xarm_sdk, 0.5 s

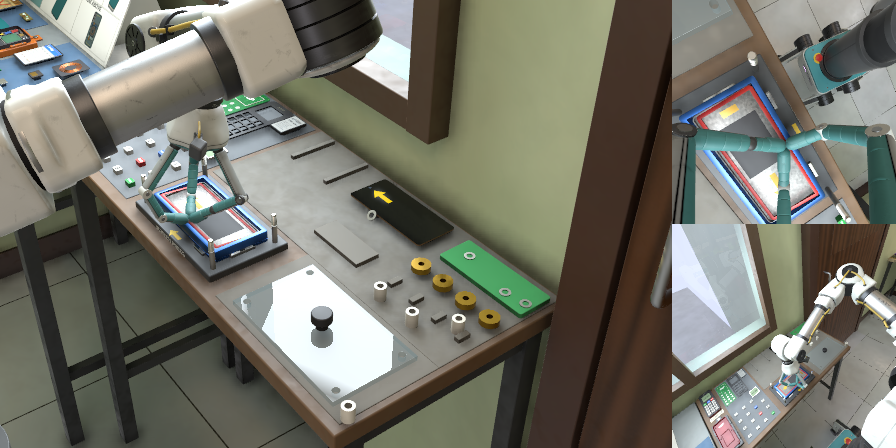R 395 67 8, -19 -4 -98, -58 81 8, 1, tips 0 -5 168, 8 5 168, -6 3 168. Base. Camera 42 -926 782, 42 69 -59, 86 -51 1
arm.set_servo_cartesian([395.4, 66.9, 7.8, 175.3, -10.3, -143.7])
arm.set_gripper_position(7)
arm.move_thumb(0.0, -4.8, 167.6)
arm.move_index(8.2, 4.7, 167.9)
arm.move_middle(-6.1, 3.4, 167.8)
base.move(0.0, 0.0, 0.0)

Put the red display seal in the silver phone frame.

arm.set_servo_cartesian([399.4, 68.9, 7.7, 175.6, -10.5, -143.8])
arm.set_gripper_position(61)
arm.move_thumb(0.0, -14.0, 167.5)
arm.move_index(12.7, 7.2, 167.9)
arm.move_middle(-12.6, 7.4, 167.8)
base.move(0.0, 0.1, 0.0)
